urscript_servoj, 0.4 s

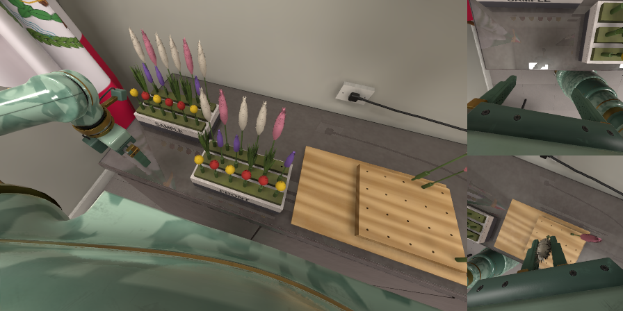R joints 74 76 -60 101 119 -96 18, 483 -414 329, 29 19 -94, 57 -82 1, 21. L joints -36 76 25 139 100 -101 59, 277 373 203, 6 -1 -100, -24 -97 0, 110. Torso joints 383. Base. Camera 114 21 638, 48 16 -86, 31 -95 0
servoj([1.2844, 1.3252, -1.0450, 1.7563, 2.0817, -1.6736, 0.3056]) # right
rq_move(205) # right
servoj([-0.6232, 1.3302, 0.4358, 2.4266, 1.7481, -1.7659, 1.0357]) # left
rq_move(0) # left
set_torso([0.383])
set_base([0.000, 0.000, 0.0000])

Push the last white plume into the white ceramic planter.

servoj([1.3388, 1.2165, -1.1221, 1.9413, 2.0622, -1.6688, 0.3874]) # right
rq_move(217) # right
servoj([-0.6252, 1.3275, 0.4431, 2.4285, 1.7531, -1.7712, 1.0365]) # left
set_torso([0.382])
set_base([0.000, 0.000, 0.0002])
